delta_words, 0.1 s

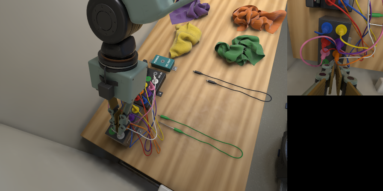R -151 487 159, -22 91 -35, 88 3 -47, 4. Base. Camera 615, -13 87 48, 99 14 0

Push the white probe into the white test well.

R down 16 near 1 tipaway 1 tipright 1 close 4 B500500500
